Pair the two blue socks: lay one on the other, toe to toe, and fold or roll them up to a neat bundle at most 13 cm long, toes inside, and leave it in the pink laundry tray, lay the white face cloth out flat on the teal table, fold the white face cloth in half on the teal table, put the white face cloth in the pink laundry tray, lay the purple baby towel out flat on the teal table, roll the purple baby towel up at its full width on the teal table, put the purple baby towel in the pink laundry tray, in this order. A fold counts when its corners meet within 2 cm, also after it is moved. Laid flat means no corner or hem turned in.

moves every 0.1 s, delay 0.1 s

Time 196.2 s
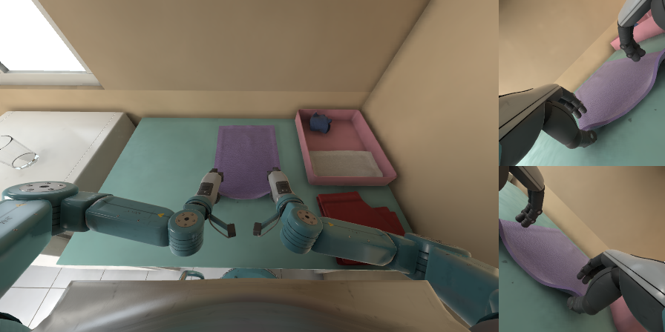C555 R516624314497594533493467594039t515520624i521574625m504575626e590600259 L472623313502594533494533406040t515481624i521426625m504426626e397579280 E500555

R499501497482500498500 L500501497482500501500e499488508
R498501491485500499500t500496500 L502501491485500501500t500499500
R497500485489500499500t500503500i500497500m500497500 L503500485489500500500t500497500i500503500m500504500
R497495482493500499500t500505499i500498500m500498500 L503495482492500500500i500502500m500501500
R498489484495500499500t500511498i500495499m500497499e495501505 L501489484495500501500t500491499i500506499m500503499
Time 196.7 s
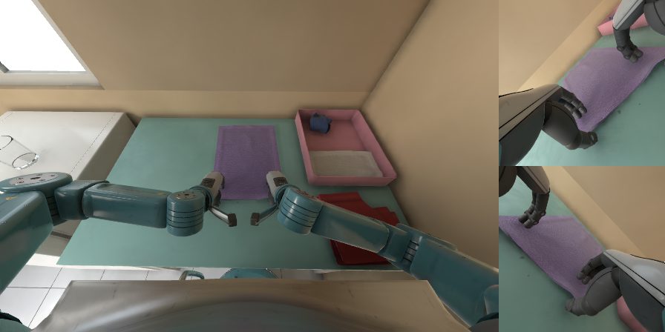C555 R515624307500600509492491599039t516518625i521572625m504573626e586600262 L473624306501600509494509401037t515481624i521428625m504428626e398576283 E500555

R500478490499500500500t499505500i500498500m500498500e495498509 L500478490500500500500t500496500i500502500
R501471496503500500500t500504499i500497499m500498499e495497510 L500471496503500500500t500494499i500504499m500504499
R501480499t500509498i500493499m500495499e496498507 L499480499t500501500i500499500m500501500
R500493500501500500500t500501500i500499500m500499500 L500493500501500500500
Rt500505500i500498500m500499500
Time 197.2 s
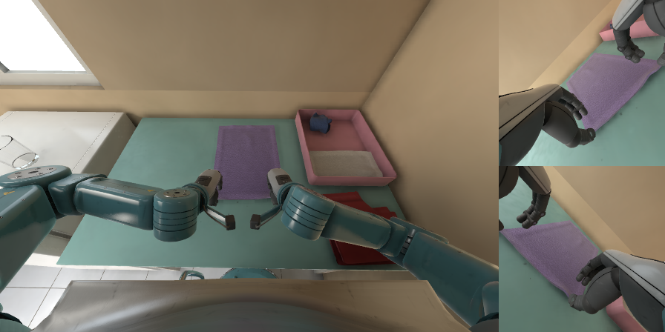C555 R515614304500599510492490599024t516528623i521566624m504569624e583599266 L473614304500599510494510401030t515476624i521431625m504430625e399574285 E500555

Rt499495502i500504501m500502501
R501502502499500500500t500496501 L500502501499500500500
R505512509495500500500 L501513508495499500500
R509523516492499500500 L502524514492499500500
R508527513494499500500t500499500 L502527511494499500500e500502499
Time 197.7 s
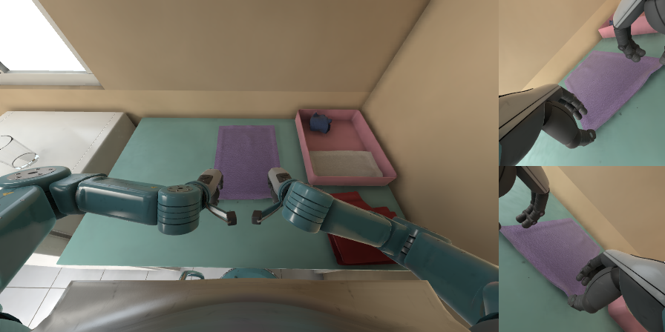C555 R517621308500600503491497600031t515524625i521570625m504570625e586598265 L474621307500600503495503400031t515477624i521430625m504430625e398575284 E500555

R503523506 L501523505
R500513501 L500513501500500500500
R500505500 L500505500
hold
Li500500501
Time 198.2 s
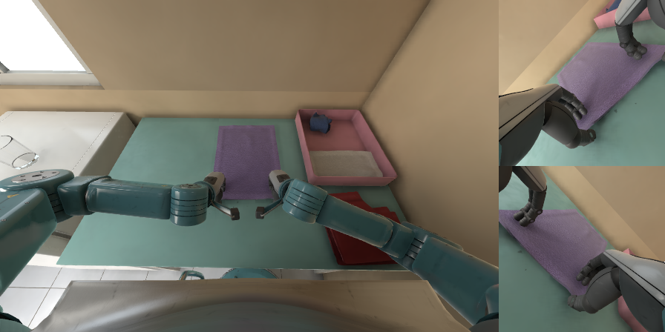C555 R518625309500600502491498600031t515523624i521570625m504570625e588599263 L474625308500600502495502400031t515477624i521430625m504430625e399576284 E500555

Ri500501500 Lm500499501
R500501500 L500502500
R500502500t500503500i500498500m500497500 Lt500498500i500503500m500502500
R500502501t500506500i500496500m500495500 L499502501t500496500i500506500m500505500
R500502503i500496500 L499502502
R500502503t500505500i500495500m500495500 L500502503t500497500i500506499m500504500
R500503503t500505500i500496500m500495500 L500502503t500497500i500506499m500505500
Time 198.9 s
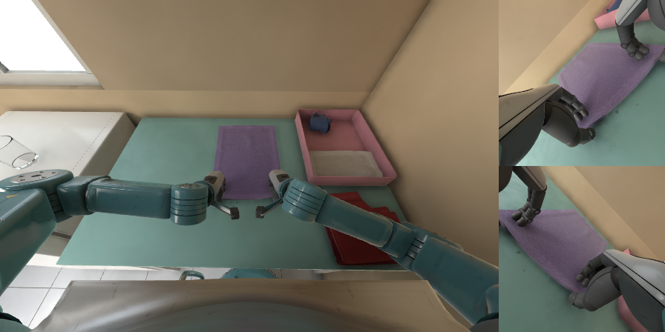C555 R518626310499600503491497600022t515529625i521566625m504565625e588599263 L474625309500600503495503400022t515473624i521436626m504435625e399576284 E500555

R500502503i500496500 L500502502i500506500
R500502503t500505500i500496500m500496500 L500502502499500500500t500497500m500504500
Rt499505499i500496500m500496500 L500503502t500497500i500504500m500504500
R501502502t499505500i500496501m500496501 L499503502t500496501i500506500m500504501
Rt499505500i500496501m500496501 Lt500496500m500504501
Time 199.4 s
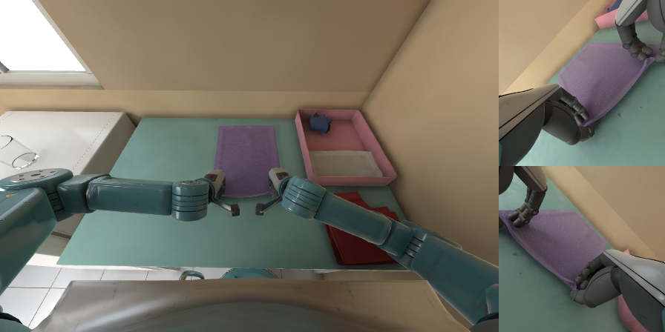C555 R518625312499600503491497600009t515535624i521560625m504559625e588599264 L474625311500600502495502400012t515469624i521443625m504442625e399575284 E500555

R501503501t500504500i500495500m500496500 Lt500496500i500505500m500504500
Rt500506500i500493500m500495500 L500503499t500494500i500506500m500505500
R500503499t500507499i500493499m500495499 Li500506499m500505500
Ri500492499m500495500 Lt499494500i500506499m500505500
Rt501504499i500492498m500494500 Lt499492499i500505498m500501499
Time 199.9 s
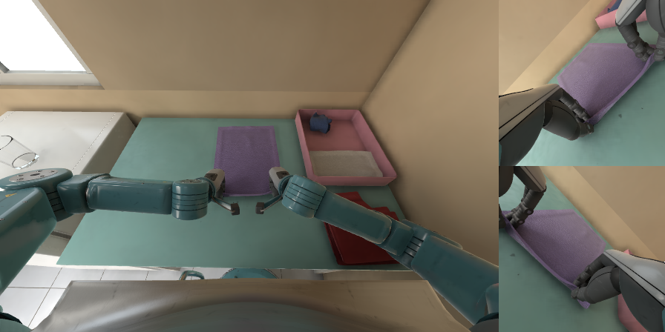C555 R518625312499600503491497600002t514537626i521553626m504555626e587598264 L474625311500600502495502400003t516466625i521449626m504447626e399575284 E500555

Rt501506499i500496499m500499500 Lt500491497i500506498m500503498
Rt501513496i499493497m500497498 Lt500484495i499510497m500505498
Rt502520494i499490496m500495497 Lt501480493i498514495m500507498
Rt502522492i499487495m500494497
R500503499499500500500t502522492m500494497 Lt501481493
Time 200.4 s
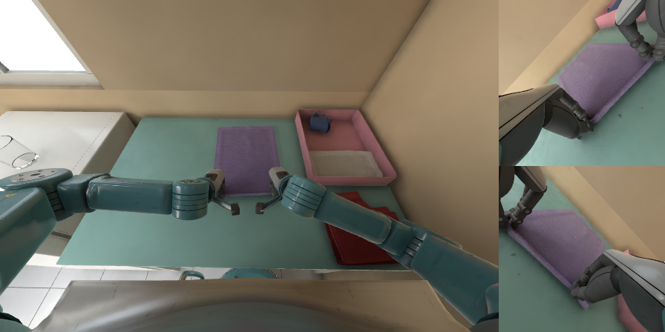C555 R518625312499600503491497600000t515538626i522549625m504553625e587598264 L474625311500600502495502400000t515463625i519450626m504450625e399575284 E500555

Rt502522492 Lm501504498
hold
R500501500499500500500 L498501500t502481493
R501491502495500499500 L498491503495500501500
R501480506491500499500 L498480507491501501500
R501476513489501499500m501495498 L498477514489501501500
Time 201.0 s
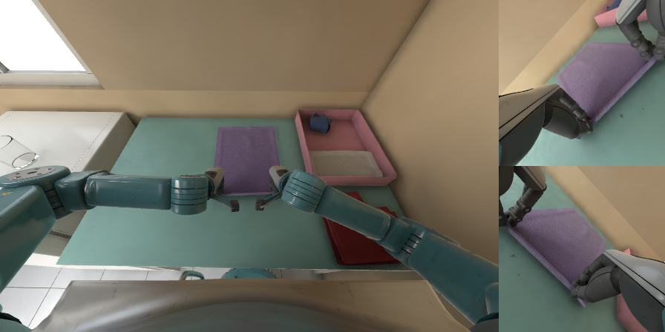C555 R518621312500600496491504600000t515538626i523549625m504552625e585597267 L473621311500600495494495400000t515463625i519450626m505450624e398572286 E500555

R501480519487501498500 L498481520488500501500
R500488525487500498500 L499487525487500501500
R500495529487500499500 L500495529487500501500
R500505528489500499500 L500505529490500500500e508492509
R500513525492500499500 L499513526492500500500
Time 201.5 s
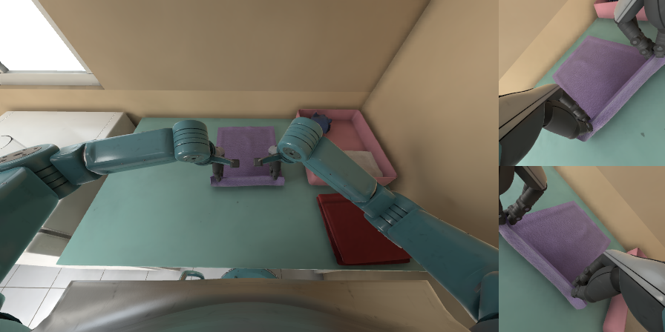C555 R518616324502596473492528596000t515538626i523549625m504552625e577591280 L473616324498596473494473404000t515463625i519450626m505451624e402566292 E500555

R500519524494500499500 L498518524493500500500
R500519522495500500500 L499519522494500500500
R501513514497500500500 L499513514
R501505505
hold
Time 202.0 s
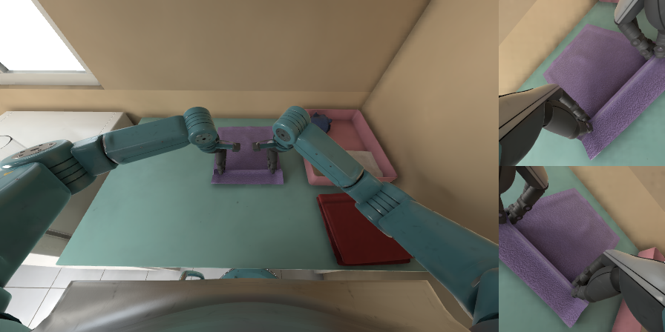C555 R518623332503593465493536593000t515538626i523549625m504552625e573590283 L473623332498594465494465406000t515463625i519450626m505451624e406567293 E500555

hold
Ri497490496
Rt501513495i498496498m500500499 Lt501488496i501506498m500498500
Rt500499498i498508500m500509500 Lt500501498i502493500m499489501
Rt500489499i499516500m500512500 Lt500509499i502486501m500485501
Rt501487499i499517500m500515500 Lt500511500i501484500m500484501
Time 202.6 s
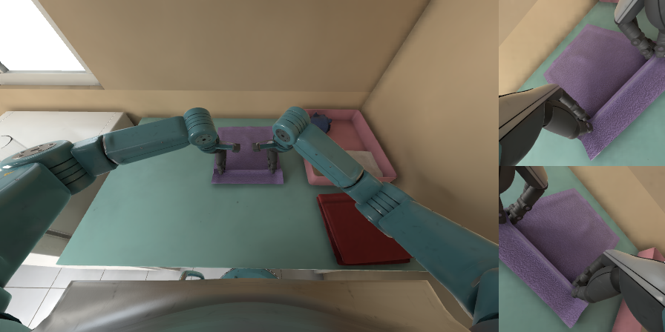C555 R518623332503594465493535593005t515537624i522555626m504559625e573590283 L473623332498594465495465406006t515464624i521444626m504442625e406567293 E500555

Rt501487500i499515499m500510501 Lt500511500i500486499m500491500
Rt500494500i499506500m500505501 Lt500505500i500494499
Rt500499501i500501500
R500499500501500500500t500499500i500501500m500501500 L500499500501500500500t500501500i500499500m500498500
R500491501506500501500 L500492501506500500500t500501500
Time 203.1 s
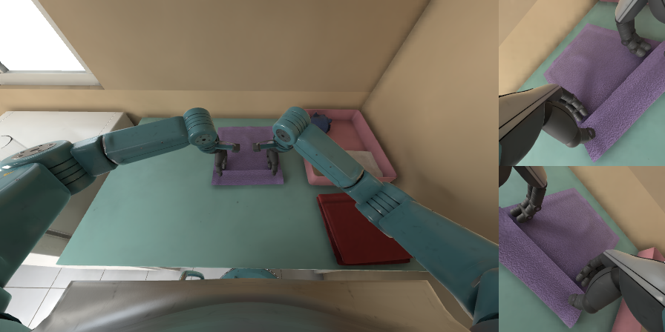C555 R518623332503594465493535593027t515525625i521568625m504568626e573590282 L473623332498594466494466406027t515474624i521432625m504433625e406567293 E500555

R500484502512500501500 L500484502512500500500
R500482500515500501500m500501500 L500482499515500500500i500499500m500499500
R500484495516500501500 L500484495515500499500
R501487489515500501500 L500487490515500499500
R501490484515500501500e516505487 L500490484515500500500
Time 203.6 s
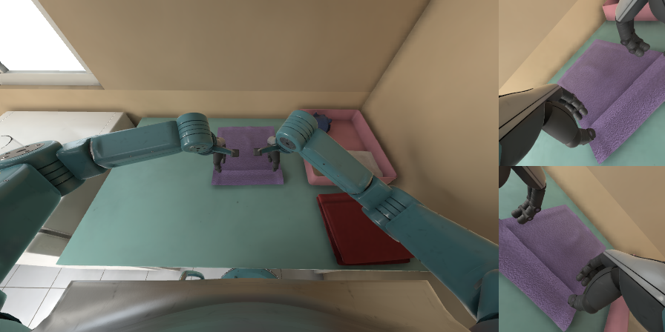C555 R518615332501600491492509599030t515525624i521569625m504569625e579592278 L473615331499600491494491401029t515475624i521431625m504431625e401566291 E500555

R500493480515500501500 L501493480515500500500
R500494480514499502500 L501494479514500499500
R500496487509499501500 L500496486509500499500
R500499495503500500500
hold
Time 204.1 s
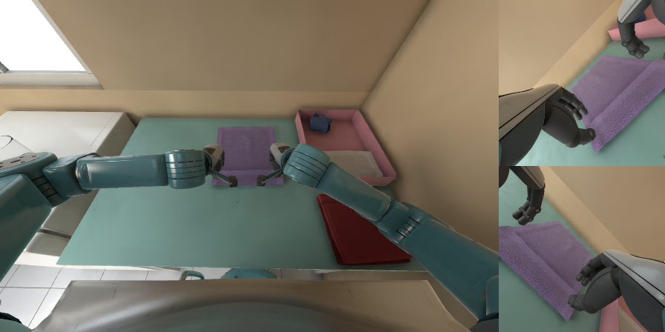C555 R518612325499599511491489599030t515525624i521569625m504569625e585594272 L473612324500599511494511401029t515475624i521431625m504431625e398569288 E500555

hold
R499515493502500500500t500499500i500501500m500501500 L501515492502500500500t500502500i500499500m500499500e500506497
R499529487505500501500 L502529486505500499500e501515492
R500531490 L502531489e501516491
R500523497 L501524497
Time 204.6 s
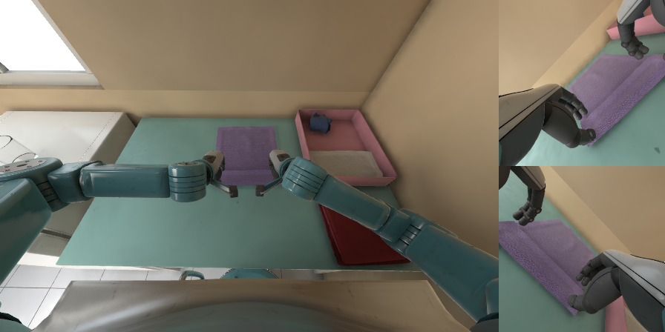C555 R518620322499599515492485599031t515524624i521570625m504570626e587597266 L473620321501599515495515401031t515476624i521430625m504430625e398573285 E500555

R500514501 L500514501
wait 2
L500500500
hold
R500501500 L500501500
Rt500502500i500498500m500497500 L500502500t500498500i500502500m500502500
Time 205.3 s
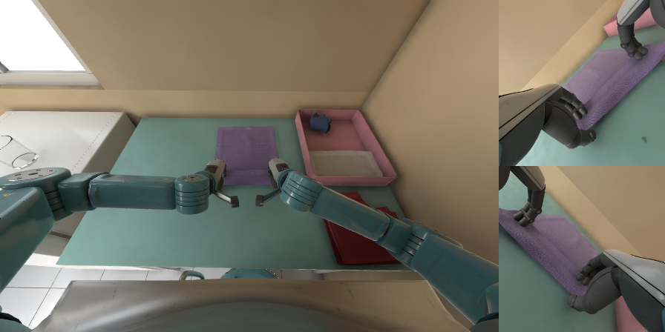C555 R518625322498599515492485599031t515524624i521570625m504570625e588598264 L473625321501599515495515401032t515477624i521430625m504430625e398575284 E500555

R500501501t500504500i500496500m500495500 L500501501t500496500i500504500m500505500
R500501502t500504500m500495500 L500501503i500504500
R500500503t500504500i500496500m500495500 L500501504t500496500i500505500m500505500
R500500503t500503500i500496500m500495500 L500501503t500497500i500504500m500505500
R500501504t500503500i500496500m500495500 L500501503t500497500i500504500m500504500
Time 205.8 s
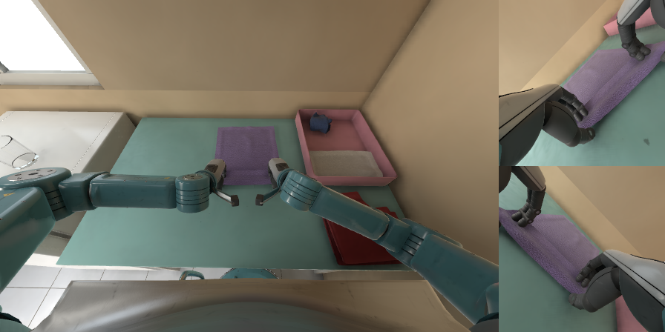C555 R518625323498599515492485598022t515528624i521566625m504565626e587598265 L473625322501599515495515401022t515473624i521435625m504435625e398575284 E500555

R500501504t500504500i500496500m500494500 L500501503t500497500i500505500m500505500
R500501503i500496500m500494500 L500501503t500497500m500505500
R500502502t499504500i500496500m500494499 L500501503t500496500i500505500m500505500
R500502502t499504500i500496500m500494499 Li500505500m500505500
Rt499504500i500495500m500494499 L500502500t499496500i500505500m500505500
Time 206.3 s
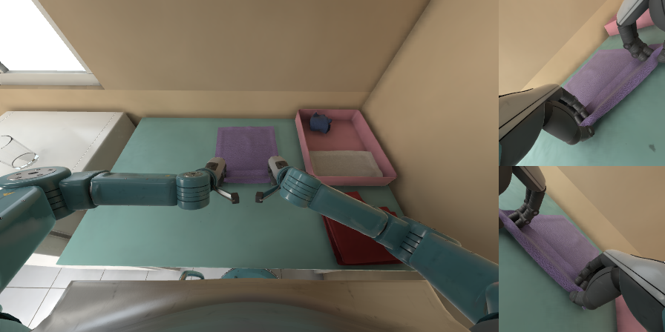C555 R518625324498599515492485598011t515532624i521559625m504557625e587598266 L474625324501599515495515401012t516469624i521441626m504442625e398574285 E500555

Rt500505500i500495500m500495500 Lt499495500i500506500m500505500
Rt500505500i500495500m500495500 Lt499494500i500507500m500506500
Rt500506500i500495500m500495500 Lt500498499i500508499m500502499
Rt500507500i500494500m500499500 Lt500491498i499507498m500505498
Rt500508499i500493499 Lt500483495i499511495m500508496
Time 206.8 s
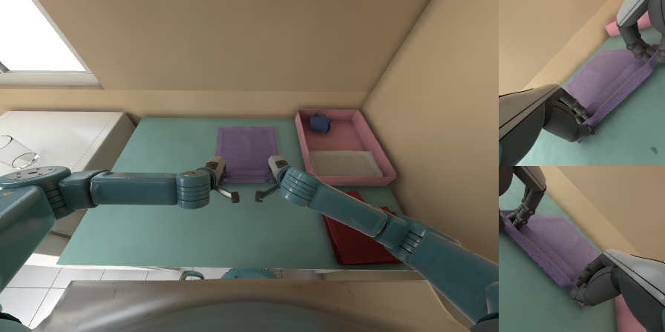C555 R517625325498599516492484598004t515535626i521554626m504553626e587598266 L474624324501599516495516401010t516470625i522445627m504444626e398574285 E500555

Rt500503499i500493498 L499503499t501478493i499513494m500509496
Rt500512496m500495498
Rt501518494i499490496m500492497 Lm501506498
Rt501523492i498487494m500491496 Lt499483494i498511496
R501501500499500499500 L499501500499500501500
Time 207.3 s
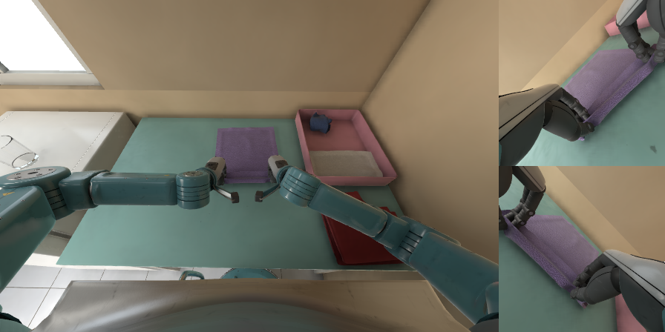C555 R517625324498599515492484598002t515536626i521552626m504553626e587598266 L474625324501599515495515401002t518465624i522448625m504448625e398574285 E500555

R502494502493500499500i499487495 L499493503493500501500
R502486506486500498500 L498485507486500501500
R502480509483500498500 L498480510484500501500
R501479510483500498500 L499480511483500502500
R501481513483500498500 L499481514483500502500t499482494
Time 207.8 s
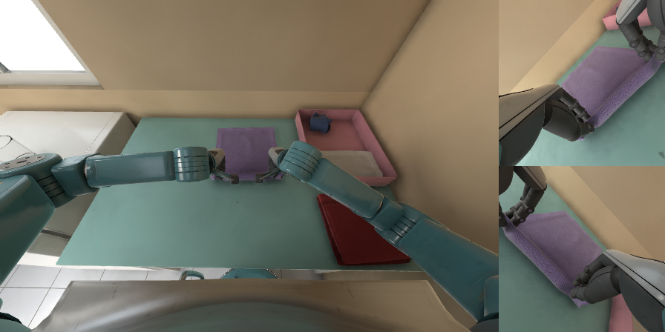C555 R518617327501600493491507599001t516536626i523552626m503552626e582593275 L473617326499600493494493400002t517466625i521448626m504449625e400568290 E500555

R501484518483500498500m501493497 L498483518483500501500
R500489521484500498500 L498488521483500501500
R500495523484501498500 L499494524483500501500e516486514
R501504525484501499500 L499503526484500501500
R501511527485500499500e485478520 L499511527486500500500i499511496
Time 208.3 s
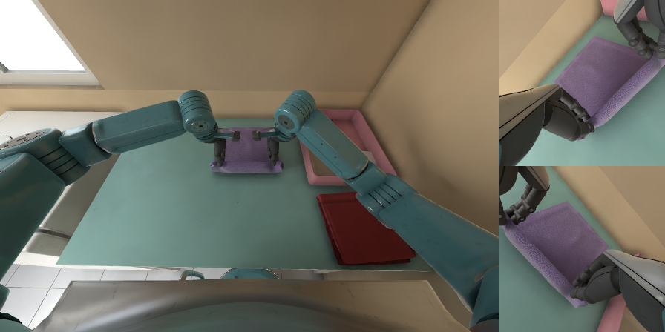C555 R518613336503593463492537592000t516536626i523551626m504551626e571584288 L473613336497593463495463407002t517466625i521449625m504449625e408561297 E500555

R500514528490500499500e491474520 L499514528490500500500
R501514528496500499500e493476516 L498514528495500500500
R501518523499500499500e492486510 L498517523498500501500t500480493m500505498
R501520517499500500500 L498519516499500501500
R502514509 L498514509
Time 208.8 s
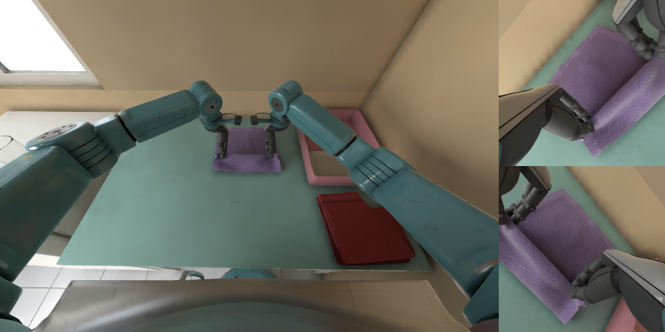C555 R517621348504588452492548588000t516536626i523551626m504551625e565575295 L473621348497588453495453412002t517466625i520449626m504450625e419562300 E500555

hold
R502502501
hold
hold
hold
Rt500514495i498495498m501500499 Lt499487496i500504498m500498500
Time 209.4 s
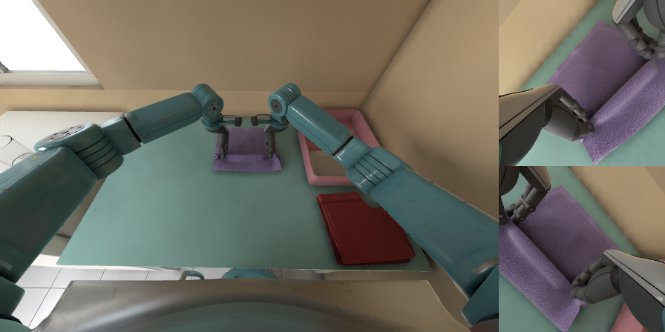C555 R517622349504588453492548588000t516536626i523551626m504551625e565575295 L473622349497588453495453412002t517466625i520449626m504450625e420562300 E500555

Rt499500498i499510501m500510500 Lt498500498i501488501m500488500
Rt499490499i499516500m500514500 Lt498508499i500488499m500482501
Rt499487499i499517499m500513499 Lt498511500i500483500m501484500
Rt499487500m500511500 Lt498511500i500487499m500489500
Rt500494500i500505499 Lt499505500i500493500m500496500
Ri500501500 Lt500501500
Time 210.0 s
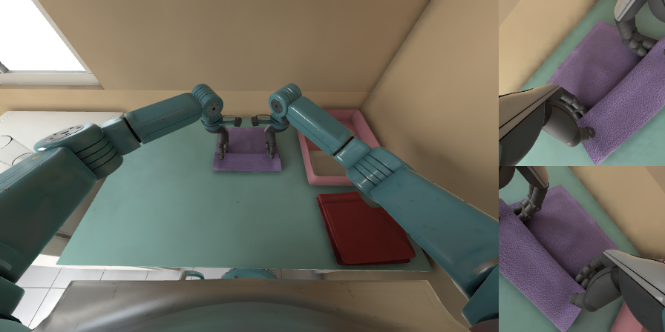C555 R518623349504588453492547588029t515525624i521569625m504567625e565575295 L473623349496588453495453412030t515476624i521431625m504431625e419562300 E500555

Rm500501500
Rt500501500
R500499500501500500500 L500499500501500500500
R500491502507500500500 L500491502506500499500
R500484504513500501500 L499484503512500499500
R500482505516501501500 L499481505515500499500
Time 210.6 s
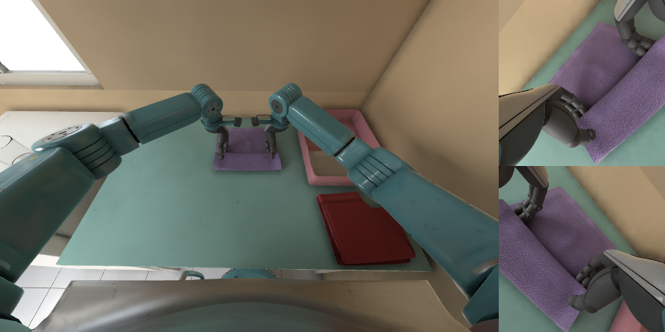C555 R518619350504592462492538592030t515524624i521569625m504569625e568576294 L472619350497592461495461408030t515476624i521431625m504431625e416562299 E500555

R500484506516501501500 L500484506515499499500
R500488507516500501500 L500488507516499499500
R500492507515500501500 L499492507516500499500
R500494508515500501500 L499495507516501499500
R500495509516500502500 L500496508516500499500
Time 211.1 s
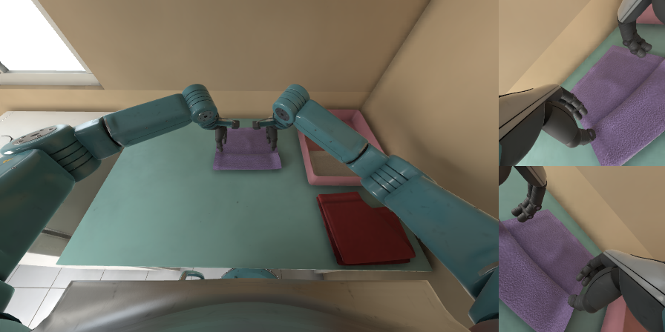C555 R518614355502599488493513599030t515524624i521569625m504569625e575579291 L472613354499599487495487401030t515476624i521431625m504430625e408562296 E500555

R500496509516499502500 L500496508515500499500
R501496508515499501500 L500496508514500499500e493502496
R500498504509500501500 L500498505509500500500
L499499502504500500500
R500500501 L500500501
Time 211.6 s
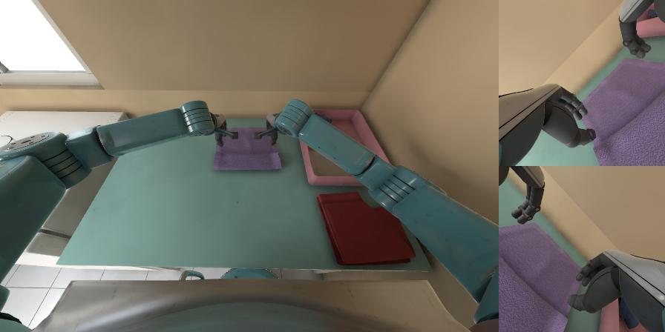C555 R518612359500599511492489599030t515525624i521569625m504569625e579582288 L472612359500599510495510401030t515476624i521431625m504430625e405563295 E500555

hold
R500501503t500498500i500502500m500502500 L500501503499500500500t500502500i500498500m500498500
R499505520497500499500 L500506519497500500500
R499510539494500499500 L500511537494500500500
R498513549493500500500 L500514547493500500500
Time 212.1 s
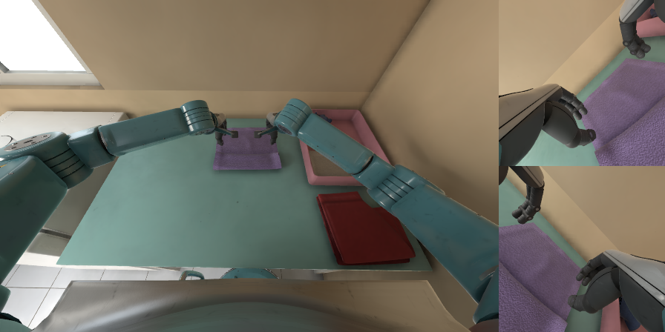C555 R518614368500600506492494600033t515523624i521571625m504571625e573579292 L472614367500600506495506400033t515477624i521429625m504429625e410563297 E500555

R499513548494500500500 L501513546493500500500
R499510537495500500500 L501510537495500500500
R499508527496500500500 L500508527497501501500
R499508523497500500500 L499508522497501501500
R499510520498500499500 L500510519498500500500
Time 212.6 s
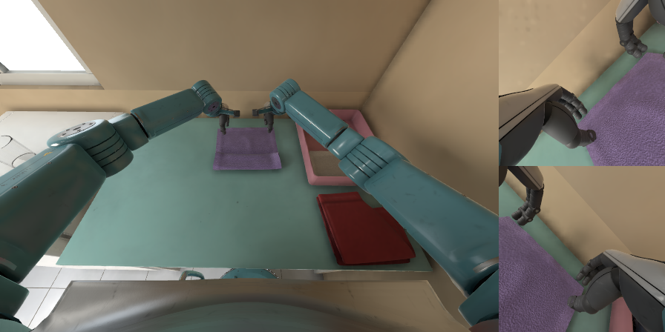C555 R517619385500600496492504600034t515523624i521571625m504571625e554567300 L472620383500600496494496400034t515478624i521429625m504429625e430561302 E500555

R499514512e469477505 L500514512
R500515505500500500500e477485501 L500516505
R502509502 L500510501
hold
hold
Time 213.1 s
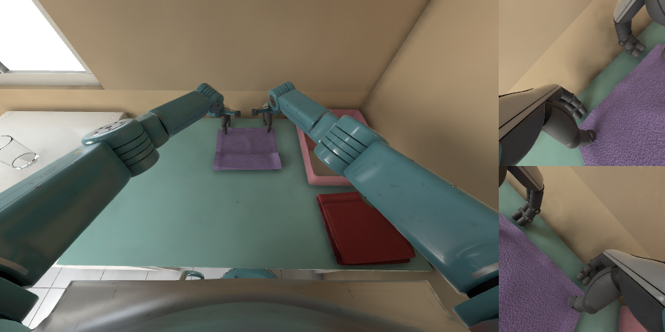C555 R517625389501600495492505600034t515523624i521571625m504571625e544560301 L473625388500600495494495400034t515478624i521429625m504429625e438562302 E500555

hold
R500501500 L500501500
R500502500t500502500i500499500m500499500 L500502500t500499500m500501500
R500502500t500506500i500495500m500495500 L500502499t500495500i500504500m500505500
R500502498 L500502498
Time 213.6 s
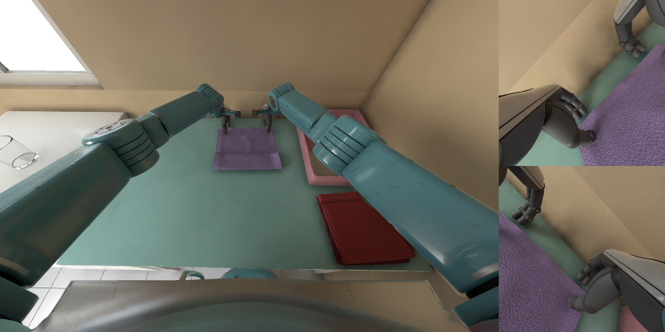C555 R517626389501600495492505600031t515524625i521570625m504570625e543560301 L473626388500600495494495400032t515477624i521429625m504430625e438562302 E500555

R500501497t500505500i500495500m500495500 L500502497t500495500i500504500m500505500
R501502497t500505500i500495500m500495500 L500503496t500496500i500504500m500505500
R501502497t500504500i500495500m500495500 L499503496t500496500i500504500m500505500
R500502497t500504500i500494500m500495500 L499503496t501496500i500504500m500505500
R501503497t500505500i500494500m500495500 L500503496t501497500i500504500m500505500
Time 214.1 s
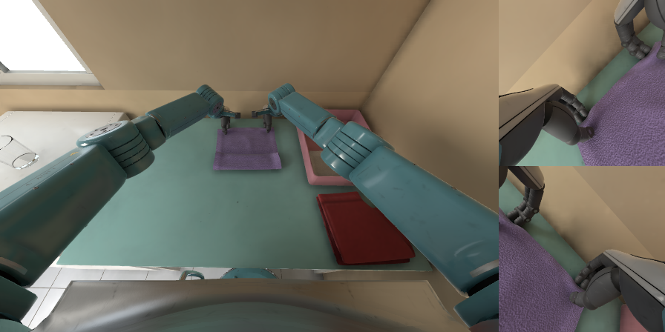C555 R517626388501600495492505600015t515532624i521562626m504562625e549564301 L472626386500600495494495400018t515470624i521435625m504438625e435563302 E500555

R500504497t500504500i500494500m500495500 L500504497499500500500t500497500i500504500m500505500
Rt500504500i500494500m500495500 L500504497t500497500i500504500m500505500
R501503499t501505500i500493500m500495500 Lt500497500i500505500m500505500
Ri500493499m500495500 Lt501497501i500505500m500506500
R501504500t501505500i500491499m500495500 Lt501497501i500505500m500506500
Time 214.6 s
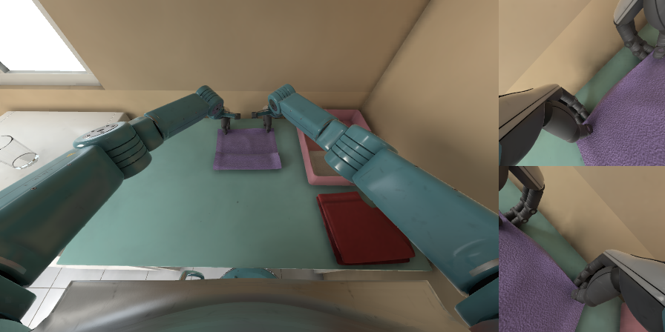C555 R517625387501600495492505600004t515536625i521556627m504555625e551565301 L473626385500600495494495400007t514465624i521441625m504445626e433563302 E500555

Rt500501500m500495500 Lt501496500i500505500m500506499
Ri499496499m500494500 Lt501494500i500505500m500507499
Rt501503499i499496499m500496499 Lt501498500i500506500
Rt501512497i499491497m501497498 Lt501498499i500506499m500504499
Rt502520494i499486495m501495497 Li500507498m501502498
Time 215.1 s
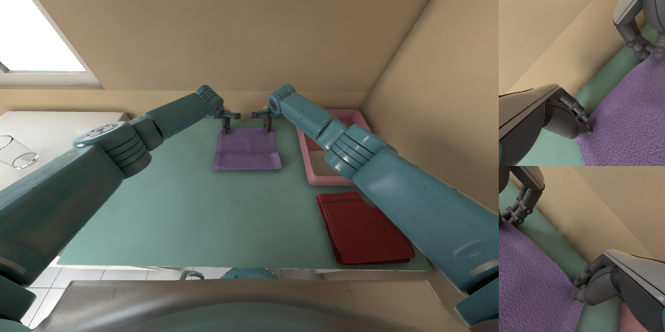C555 R517625387501600495492505600002t514535625i521553626m504551626e551565301 L473625385500600495494495400002t514465625i521447626m503449627e434563302 E500555

Rt503525491i498484493m501493496 Lt501489497m501505497
Lt502481495i499509497m501507497
Ri498484493 Lt503475491i498513494m501510495
R501504500 L499505500t503475491i498514494
hold
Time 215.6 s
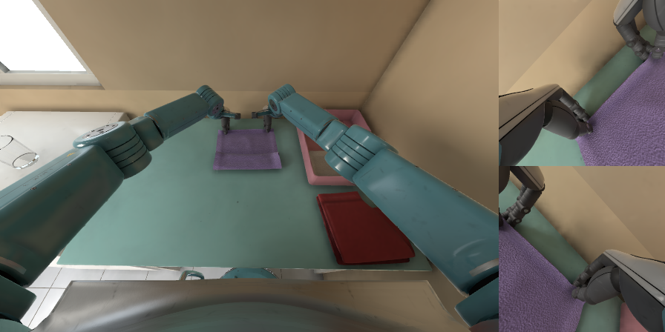C555 R517625387501600495492505600000t514538625i524551626m504551626e551565301 L473625385500600495494495400000t514464625i519449626m504449627e434563302 E500555

Ri495486494
hold
hold
hold
R502488497502500500500 L499489498503499501500
